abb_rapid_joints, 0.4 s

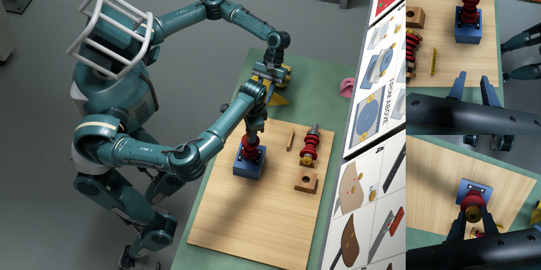R joints 109 20 -97 84 -72 93 -139, 482 -61 1052, -1 -1 -100, -37 93 0, 30. L joints 92 42 -88 81 122 -82 110, 502 138 1004, -17 -52 -84, -95 32 0, 31. Torso joints 371. Base. Camera 558 -1147 2521, -13 58 -80, 99 16 -4
T_ROB_R: MoveAbsJ [109.4,20.3,-96.6,84.2,-71.7,92.8,-138.8], vmax, fine, tool0;
T_ROB_R: g_MoveTo 30.4;
T_ROB_L: MoveAbsJ [92.2,41.6,-87.5,81.0,122.0,-82.4,109.7], vmax, fine, tool0;
T_ROB_L: g_MoveTo 30.7;
Set_torso [370.6];
Set_base [0.0,0.0,0.0];

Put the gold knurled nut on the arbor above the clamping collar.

T_ROB_R: MoveAbsJ [109.0,20.4,-96.7,84.4,-72.1,92.4,-138.7], vmax, fine, tool0;
T_ROB_R: g_MoveTo 20.7;
